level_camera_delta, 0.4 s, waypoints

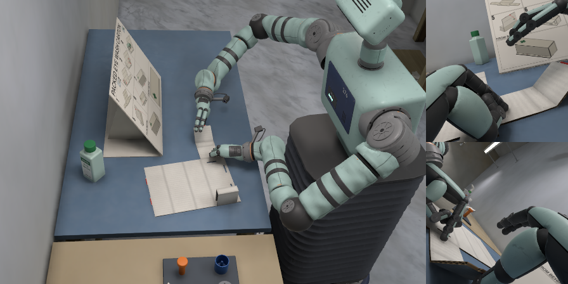R 37 1094 1150, -11 70 -70, -12 -71 -69, 81, tips 13 -11 103, 18 89 104, 4 89 106. L 85 1137 1086, -51 73 46, 86 36 37, 0, tips 18 -37 68, 14 -42 105, 5 -37 63. Base. Camera 1147, 5 71 71, 100 -7 0

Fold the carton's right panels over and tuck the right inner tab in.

R508492468t500501500i500500500m500500500 L499505499500500499500t500500500i500503499m500500500
